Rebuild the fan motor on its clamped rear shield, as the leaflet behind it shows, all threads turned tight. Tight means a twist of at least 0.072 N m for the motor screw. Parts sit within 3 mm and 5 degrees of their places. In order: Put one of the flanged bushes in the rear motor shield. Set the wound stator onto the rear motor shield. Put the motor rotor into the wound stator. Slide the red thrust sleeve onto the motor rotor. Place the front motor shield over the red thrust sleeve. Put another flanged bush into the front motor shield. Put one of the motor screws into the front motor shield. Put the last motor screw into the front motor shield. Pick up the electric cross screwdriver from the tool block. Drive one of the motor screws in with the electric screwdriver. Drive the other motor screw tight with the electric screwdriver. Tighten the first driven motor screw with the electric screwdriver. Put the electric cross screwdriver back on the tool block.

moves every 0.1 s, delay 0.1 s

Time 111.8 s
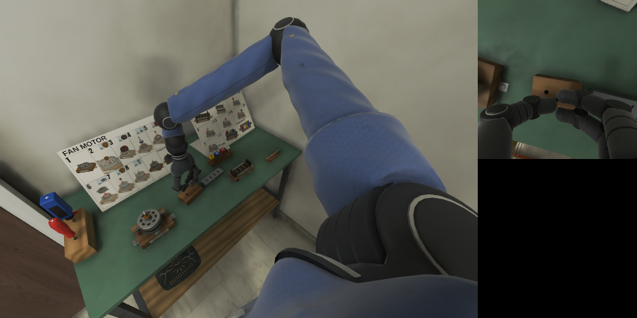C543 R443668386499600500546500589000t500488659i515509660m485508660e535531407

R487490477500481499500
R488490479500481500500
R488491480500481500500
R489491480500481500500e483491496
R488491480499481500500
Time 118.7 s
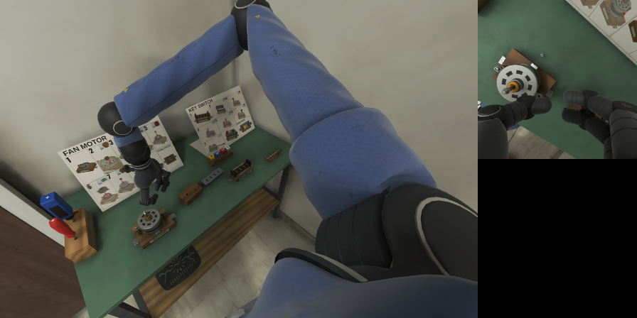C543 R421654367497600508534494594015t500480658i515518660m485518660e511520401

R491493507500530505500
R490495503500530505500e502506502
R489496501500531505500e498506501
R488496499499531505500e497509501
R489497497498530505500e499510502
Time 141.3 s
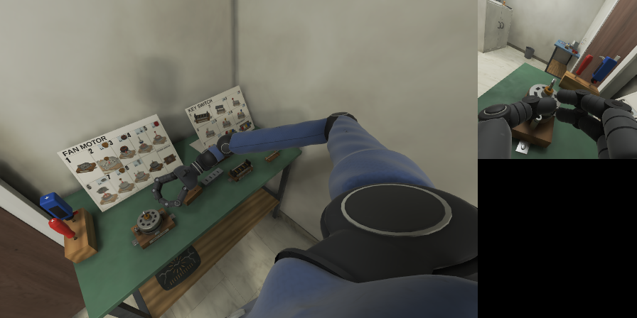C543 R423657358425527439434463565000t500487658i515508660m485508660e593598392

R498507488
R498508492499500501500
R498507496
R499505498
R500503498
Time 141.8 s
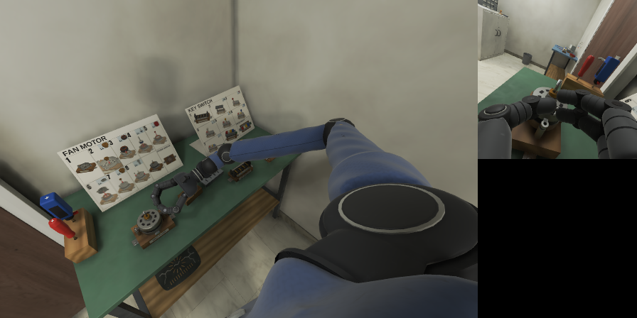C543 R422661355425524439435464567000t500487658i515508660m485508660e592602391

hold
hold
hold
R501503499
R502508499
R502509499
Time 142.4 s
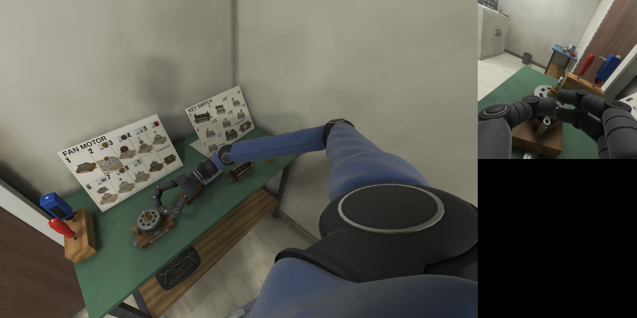C543 R423662355425524439435464567000t500487658i515508660m485508660e592602391

R501507499
hold
R500500498
hold
hold
R499501499
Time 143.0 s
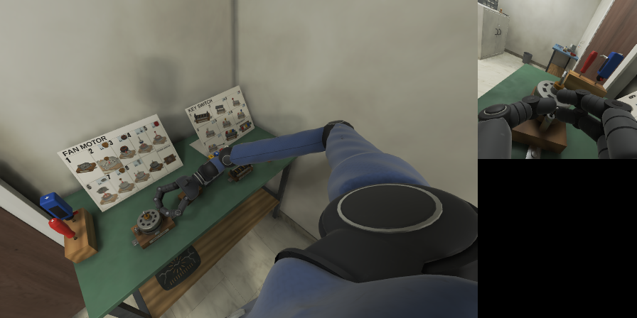C543 R423665355425524439435464567000t500487658i515508660m485508660e592603390

R499502499
R500503498
R500503498
R500503498
R500503499
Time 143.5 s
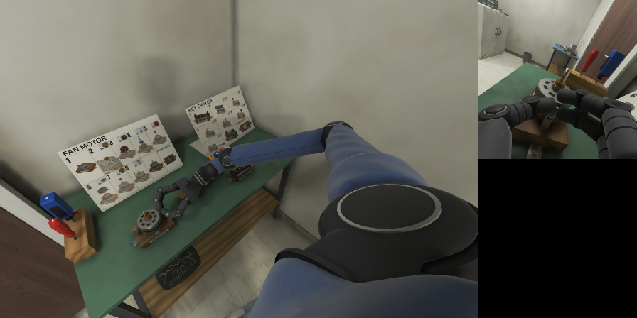C543 R423667354425524439435464567000t500487658i515508660m485508660e591604390

R500502499
hold
hold
hold
Rt500501500m500499499
Rt500499500m500499500
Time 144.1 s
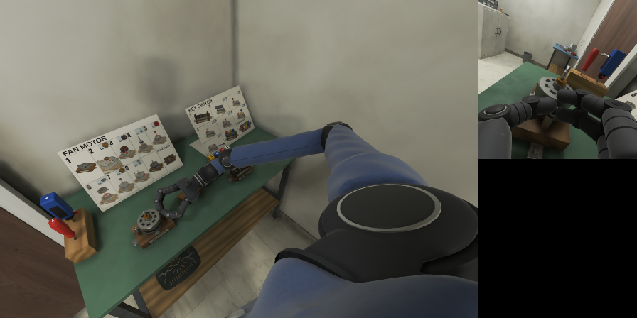C543 R423668355425524439435464567000t500487658i515508660m485508660e591605390

Rt500498500i500502500m500502500
Rt500497500i500503500m500503500
Rt500496500i500505500m500505500
Rt500494500i500509500m500509500
Rt500496500
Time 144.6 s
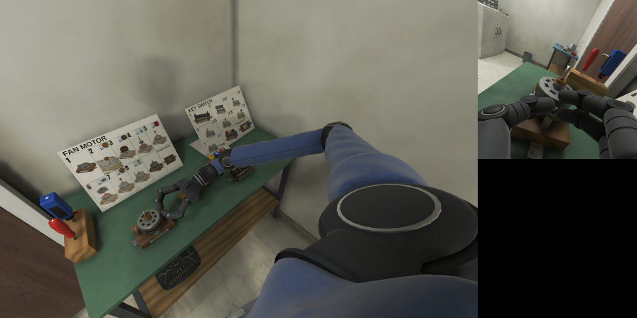C543 R423668355425524439435464567006t500483659i515512660m485512660e591605390

hold
hold
hold
R500496499
R500492499
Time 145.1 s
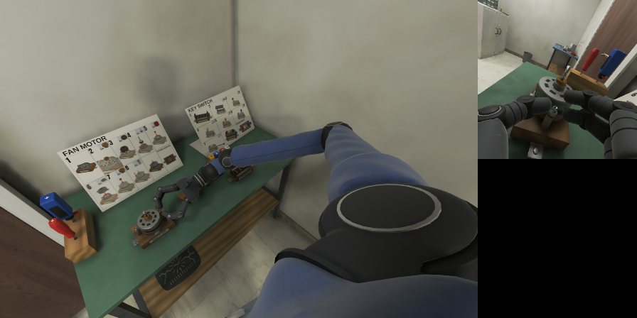C543 R423668355425524439435464567016t500480659i515518660m485519660e591605390

R501487500
R502483500
R503478502
R505474503e508486502
R505475504e508485502
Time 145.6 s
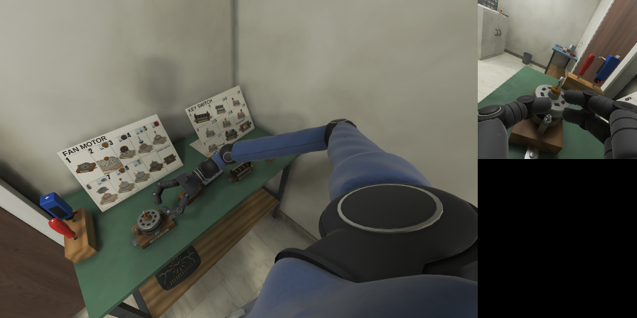C543 R424658356425524439435464567016t500480659i515518660m485519660e595600390

R504481502
R502488501
hold
hold
hold
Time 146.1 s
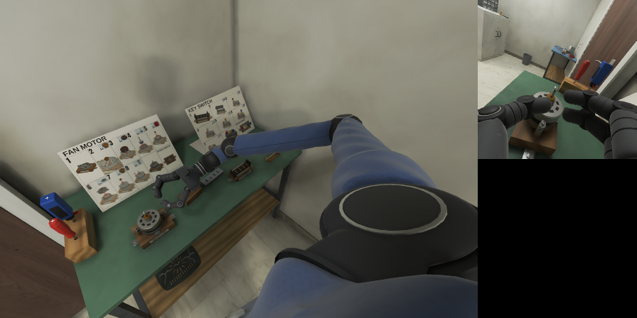C543 R426653357425524439435464567016t500480659i515518660m485519660e596597391

Rt500497503i500503503m500503503
Rt500482514i500518513m500518513
Rt500457521i500544520m500543520
Rt500444515i500558515m500557514
Rt500452504i500550504m500550504
hold
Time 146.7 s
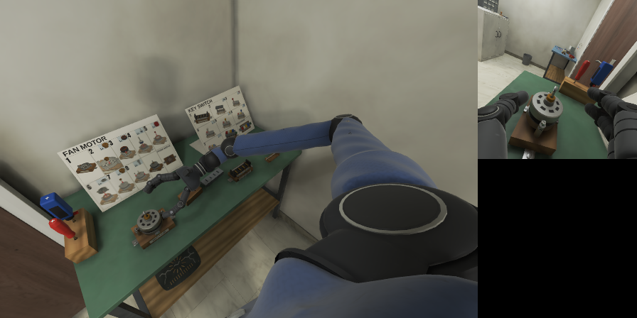C543 R426653357425524439435464567133t500422680i515578681m485578681e596597391

Rt500486496i500513497m500513497
hold
Ri500502499
R496495498501499499500t500507500i500492500m500492500
R489488497503497499500t500512500i500488500m500488500
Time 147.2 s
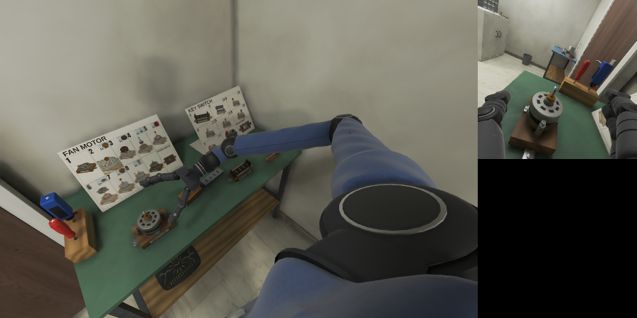C543 R425653357425524438434464566152t500411677i515588678m485588678e595597391

R480481496507495499500t500512500i500489500m500489500
R472474496512493500500t500509499i500490499m500490499
R469471495515492501500t500506500i500489500m500489500
R471472494517492502500t500505500i500489500m500489500
R474476495518492503500t500506500i500488500m500488500
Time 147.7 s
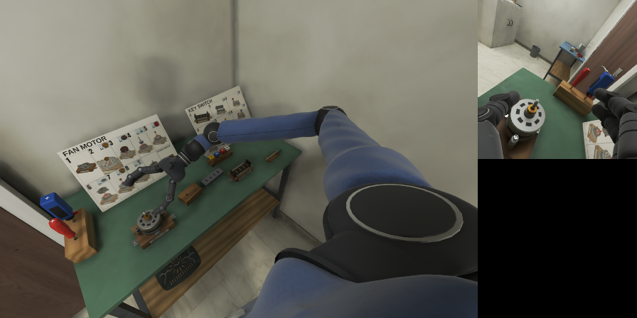C543 R412641355432537436428451549119t500426677i515568678m485568678e580591399

R476480495519493503500t500507500i500489500m500489500e469476514
R477483495519494503500t500508500i500489500m500489500e471476512
R478484495519495503500t500508500i500488500m500488500e473478510
R479487494519496503500t500509500i500488500m500488500
R479488494519496502500t500509500i500489500m500489500
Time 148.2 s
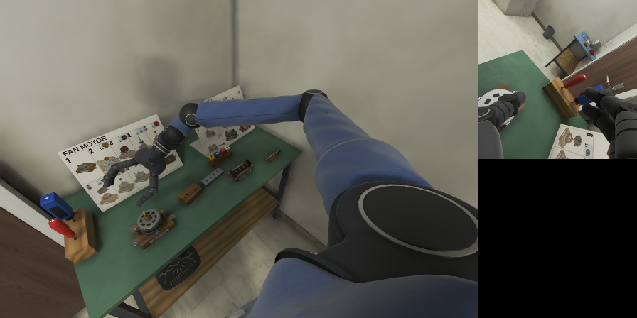C543 R400633354436553444427435521089t500438677i515550678m485550678e564579405

R479488495520497500500t500509500i500495500m500495500
R479489495520497499500t500509500i500496500m500496500
R478491494520497498500t500509500
R477491494520498496500t500501500
R476492493519498494500t500500499i500497500m500497500e449467502
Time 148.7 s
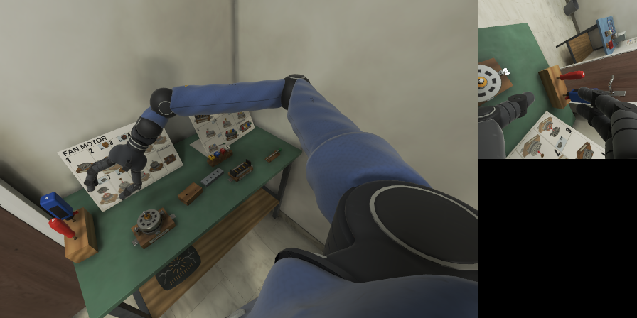C543 R388629353441571463425434492070t500451677i515543678m485543678e544566408

R476492493518498492500t500500499i500499500m500499500e443462500
R475493494517497490500t500503500i500499500m500499500
R474495494516497487500i500501500m500501500
R472492494515496486500t500501501
R471494493514495485500t500502500i500499500m500499500
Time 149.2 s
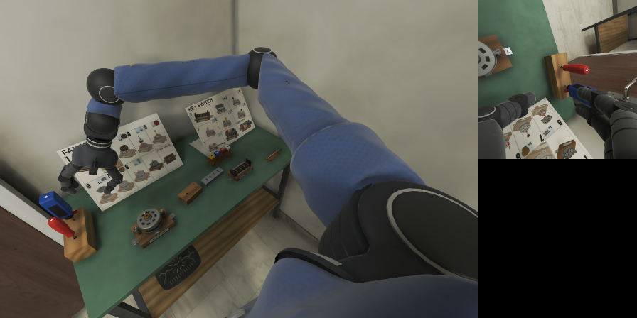C543 R375625351457589483416454470068t500452677i515543678m485543678e511545405

R470495493513495485500t500503500i500501500m500501500
R469494493511494485500i500499500m500499500
R467494493510493485500t500502500i500501500m500501500e427467462
R464494492510492486500e429469457
R461494491509492488500e430471451
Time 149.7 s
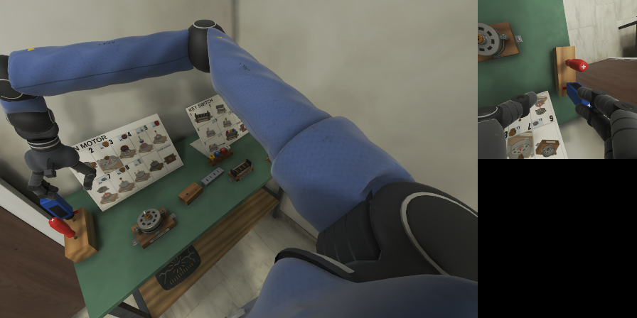C543 R359624349483599497413484453065t500455677i515543678m485543678e473528387

R459495491508492490500e437466446
R459494492508492493500e443471446
R470499494507494496500e461481459
R484506496504497499500e478488475
R494505499e491494489
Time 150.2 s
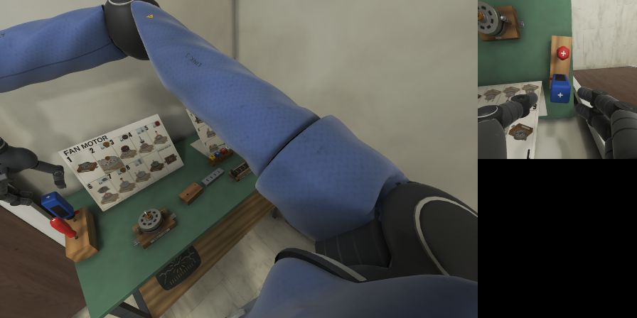C543 R343624347495600507418500442065t500455677i515543678m485543678e450515366

hold
hold
hold
R500506498e496499496
R500514497e495497494
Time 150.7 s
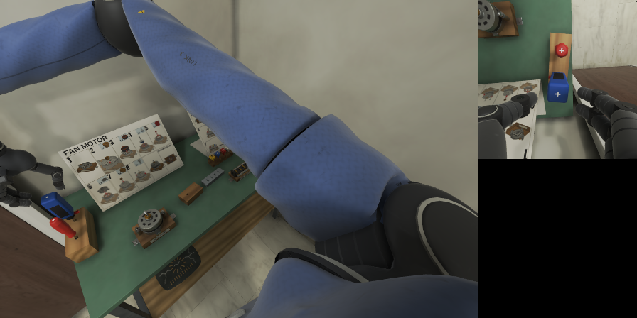C543 R342625347495600507418500442065t500455677i515543678m485543678e449513364

R499518497e494503495
R499519498
R500519499
R500518499
R500514499
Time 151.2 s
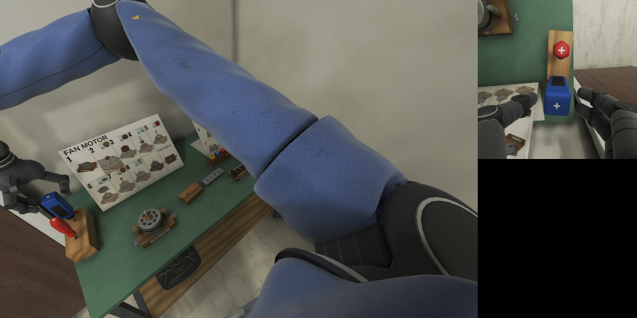C543 R342636347495600507418500442065t500455677i515543678m485543678e448517364

R501510498
R501505498
hold
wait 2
Rt500505500i500495500m500495500
hold
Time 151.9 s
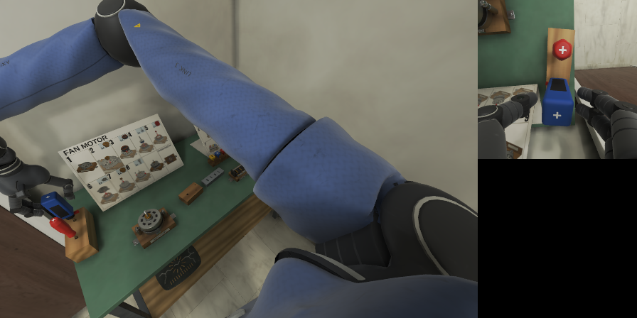C543 R342639347494600507418500442065t500455677i515543678m485543678e447519364

Rt500505500i500495500m500495500
Rt500505500i500495500m500495500
Rt500505500i500494500m500495500
Rt500506500i500494500m500494500
Rt500506500i500494500m500494500
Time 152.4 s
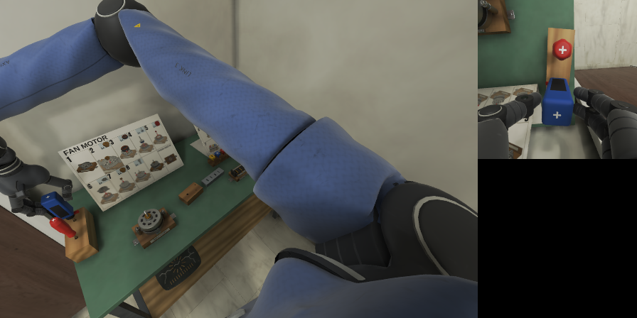C543 R342639347494600507418500442049t500464677i515534678m485535678e447519364

Rt500506500i500494500m500494500
Rt500506500i500494500m500494500
Rt500501500i500499500m500499500
Rt500512496i500491497m500491497
Rt500524491i500481494m500482494
Rt500533486i500474491m500475491
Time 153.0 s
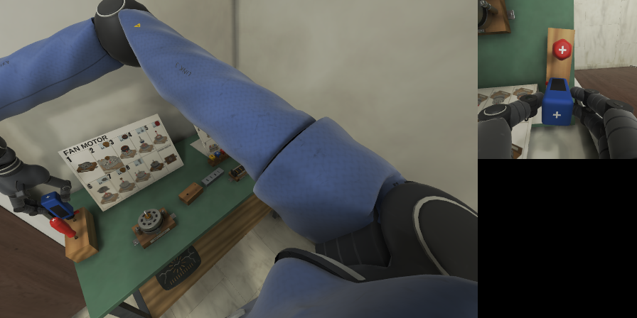C543 R342639347494600507418500442037t500470677i515529678m485529678e447519364

Ri500475491
R500494499i500474491m500475491
R500486499
R500478499
R501474498e500486495
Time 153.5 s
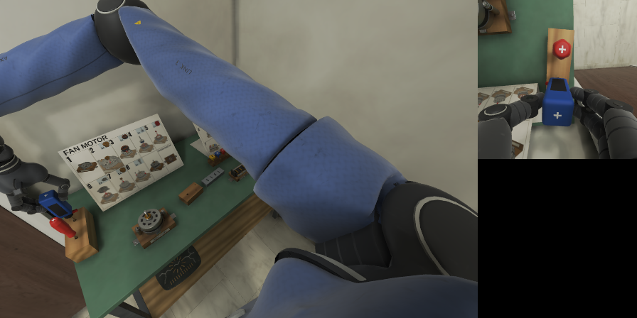C543 R342634347494600507418499442035t500471676i515529678m485529678e448516364

R501474498e500486495
R500474498e500488495
R503474498500498499500e502487496
R508470498500493499500e509482500
R520467497500485500500e519475507
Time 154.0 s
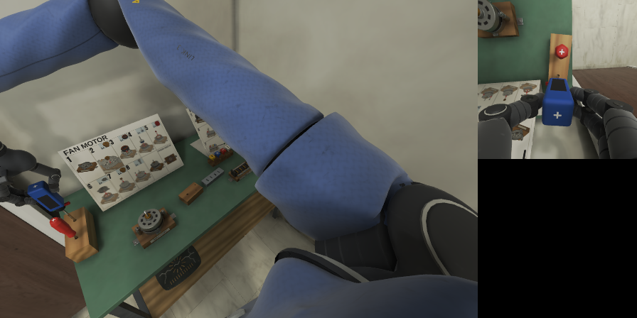C543 R344621347494600507421500438035t500471676i515529678m485529678e452507363

R535468495500477500500
R543472494500472500500
R542478495500470500500
R538484495500468499500
R535489495499468499500e530483512
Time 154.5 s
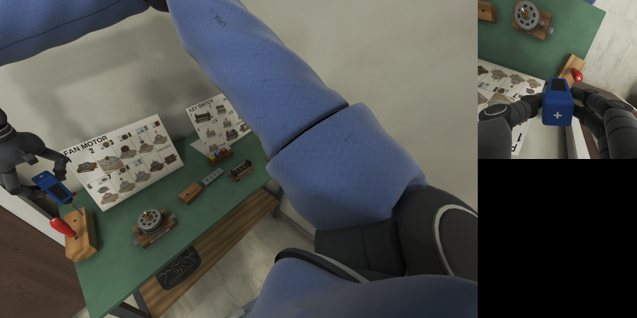C543 R363609344491599504461500408035t500471676i515529678m485529678e470493372

R533494494499468499500e528485510
R533497495500468499500
R534498495500468499500
R535499494499468499500
R537502494499468499500e528493511
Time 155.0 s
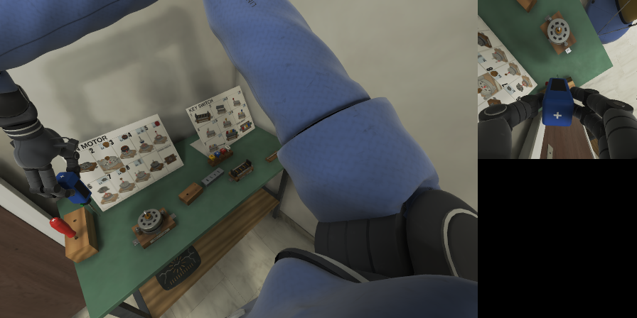C543 R381608342491600499519500402035t500471676i515529678m485529678e486486378

R541505494500468499500e529493510
R543509493500470500500e529496511
R544512493500474500500e529500513
R537513494499480499500e522504512
R526513496499487499500e513507509
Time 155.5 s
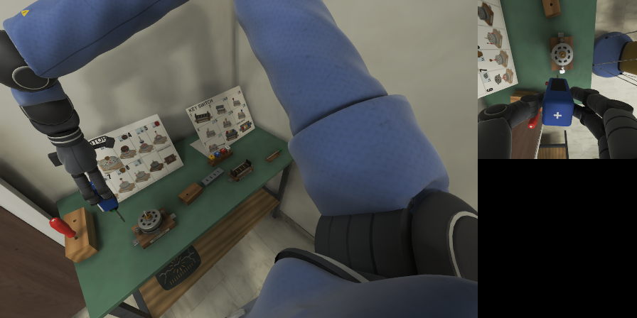C543 R402613338493600494564501423035t500471676i515529678m485529678e500484383

R514512497500493499500e505507506
R505510497e500507504
R500505498e499506503
R500501499e500504502
Re501502502
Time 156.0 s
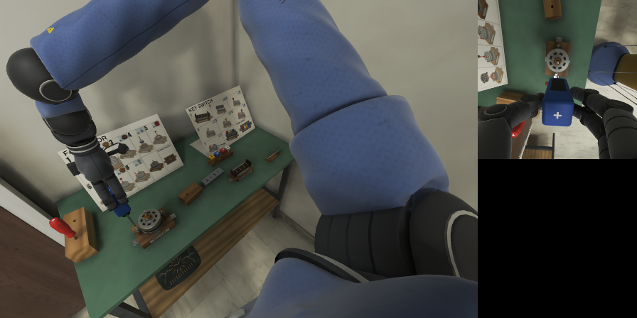C543 R406619338494600494569500428035t500471676i515529678m485529678e501486384

hold
hold
R499498498
hold
hold
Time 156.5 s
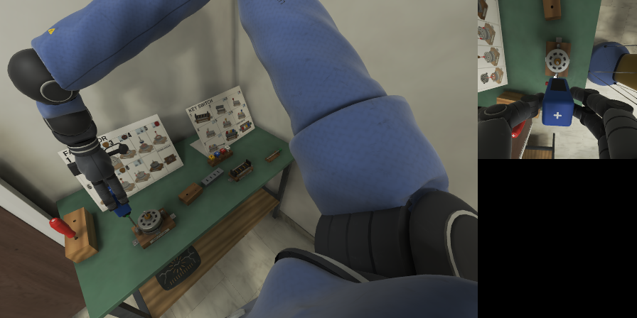C543 R406619338494600494569500428035t500471676i515529678m485529678e501486385

R496501498
R493505498500500499500
R494507498
R497506498
R500505498
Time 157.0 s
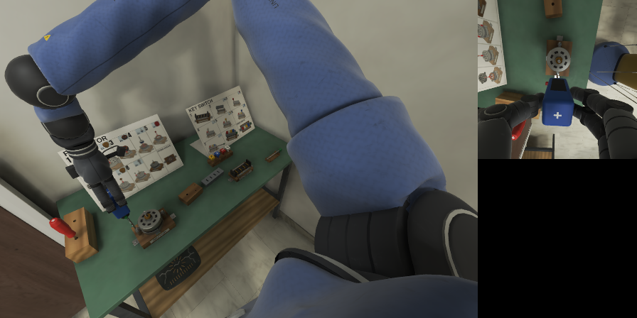C543 R404622338495600494569499428035t500471676i515529678m485529678e498489384

R501504498
hold
hold
hold
hold
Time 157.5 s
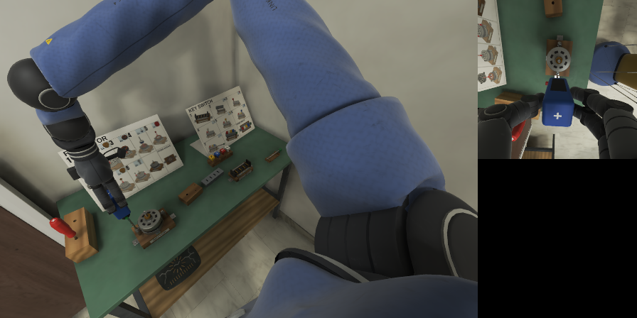C543 R404622338495600494569499428035t500471676i515529678m485529678e497489385

hold
hold
hold
hold
hold
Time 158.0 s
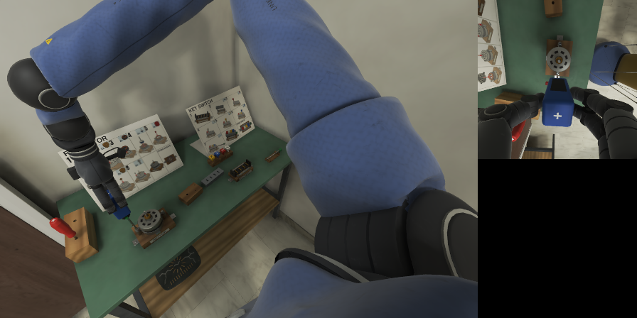C543 R404623338495600494569499428035t500471676i515529678m485529678e497489385

R500503498
hold
hold
R501503499
hold
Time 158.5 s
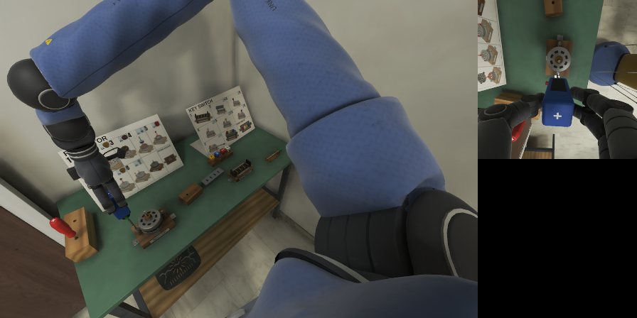C543 R404623338495600494569499428035t500471676i515529678m485529678e497489385

hold
hold
R500503498
R500502498
R501495498
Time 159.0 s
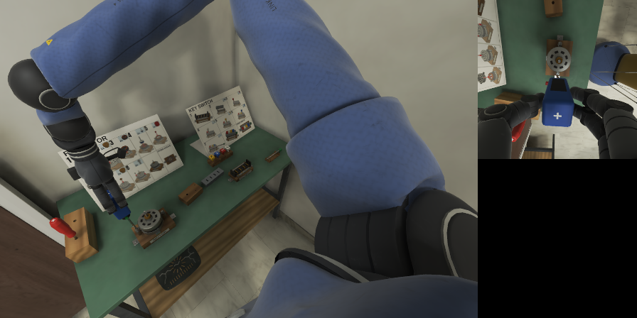C543 R404623338495600494569499428035t500471676i515529678m485529678e497489385

R502488499e505492497
R506484499
R512484500
R522490502
R529495505
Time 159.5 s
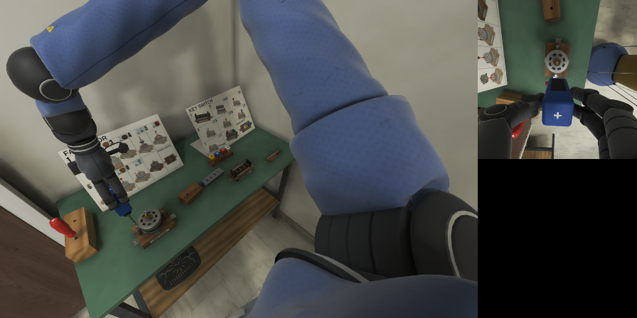C543 R409617339494600494569499428035t500471676i515529678m485529678e504485385

R530498510
R525498515e528500508
R518498519e524500506
R512498520e520502506
R508498522e517504506
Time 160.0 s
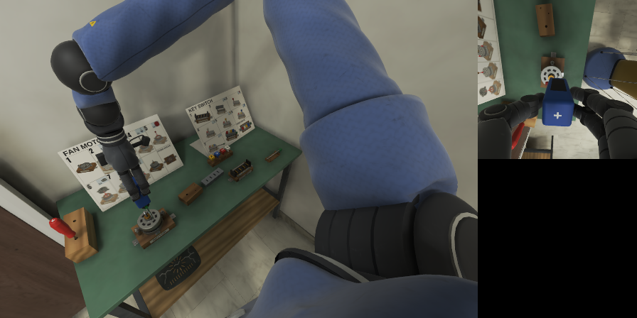C543 R421617347494600494569499428035t500471676i515529678m485529678e518485389

R506498522e514504505
R504500517e510504504
R502502511
R501501504
R500499500501500500500
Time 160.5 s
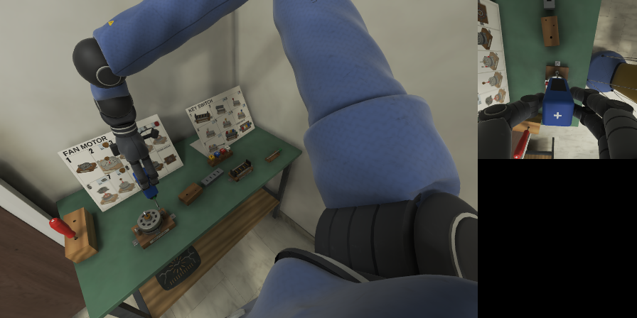C543 R423619356495600493569499428035t500471676i515529678m485529678e522487390

hold
hold
R500502499
R500506499
R500507499
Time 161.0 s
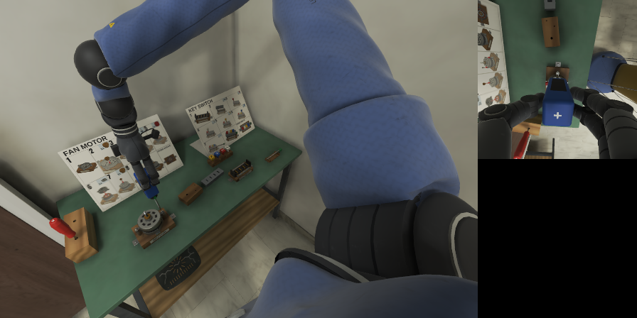C543 R423620356495600494569500428035t500471676i515529678m485529678e522488391

R500506499
R500505498
R500504498
hold
hold
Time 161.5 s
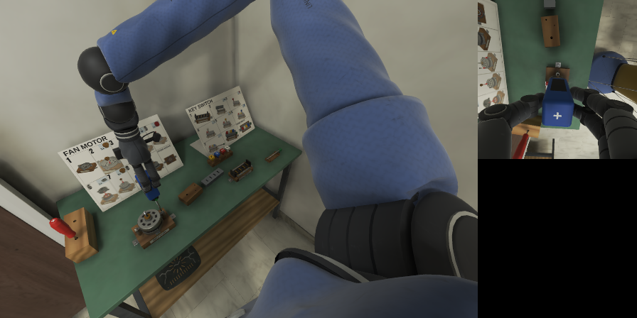C543 R423622356495600494569499428035t500471676i515529678m485529678e521489392

hold
hold
hold
hold
R500503498
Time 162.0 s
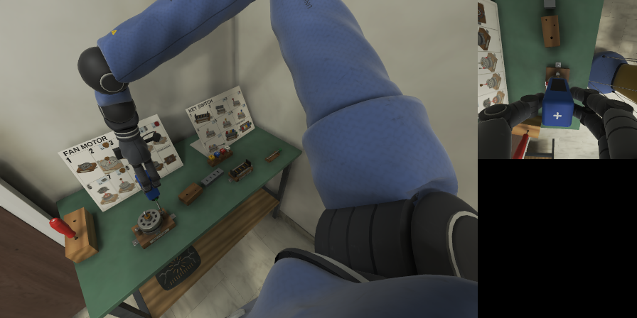C543 R423622356495600494569499428035t500471676i515529678m485529678e521489392

hold
hold
R500503498
hold
hold
